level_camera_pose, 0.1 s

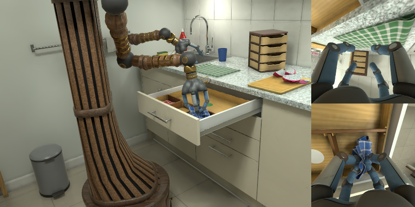R 180 568 1332, 12 97 -19, -24 -16 -96, 5, tips 0 -14 174, 12 1 172, 2 11 172, -10 -5 171. L 263 394 1891, 77 64 -5, -46 61 65, 72, tips 0 46 179, 46 0 179, 0 -46 179, -46 0 179. Base. Camera 1413, -3 35 93, 100 8 0
R545642583512597481476484404005t500500500i500500500m500500500r500500500 L566598723577564495454561565072t500500500i500500500m500500500r500500500 B500500500

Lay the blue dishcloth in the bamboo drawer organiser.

R544644585510598483477486404000t500519487i472499479m498474480r525505480
